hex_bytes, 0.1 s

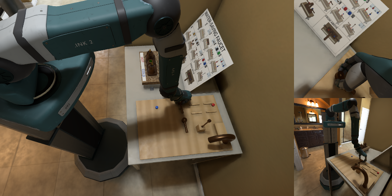R 210 748 374, 0 100 1, 97 0 25, 21, tips 15 26 124, 24 63 125, 7 62 125. Base. Camera 772, 2 88 47, 100 -2 0

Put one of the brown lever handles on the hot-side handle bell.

800800800800800800F6380480F7F7800800800800800800800800800
